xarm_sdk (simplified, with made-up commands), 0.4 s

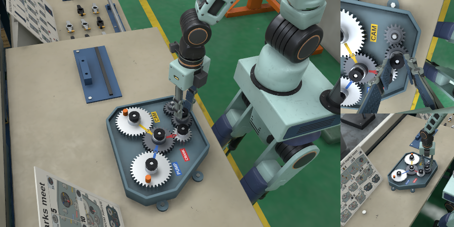R 299 -32 101, 0 0 -100, -91 -41 1, 31. Base. Camera 605 551 828, -27 -60 -75, -94 34 7
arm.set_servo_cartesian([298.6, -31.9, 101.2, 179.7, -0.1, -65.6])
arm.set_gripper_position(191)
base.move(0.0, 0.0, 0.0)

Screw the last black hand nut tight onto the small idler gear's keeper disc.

arm.set_servo_cartesian([298.6, -31.8, 101.4, 179.7, -0.1, -65.5])
arm.set_gripper_position(283)
